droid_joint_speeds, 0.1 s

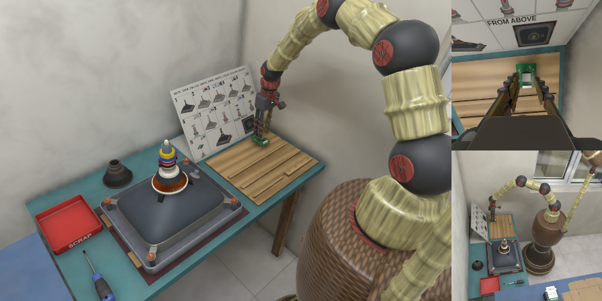R joints 33 41 31 69 1 38 -21, 593 -366 67, 1 0 -100, -23 -97 0, 36. Torso joints 227. Base. Camera 81 609 834, 45 -63 -63, -79 -61 5

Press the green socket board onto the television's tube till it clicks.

[0.00, 0.00, 0.00, 0.00, 0.00, 0.00, 0.00, 0.73, 0.000, 0.000, 0.000, 0.00]
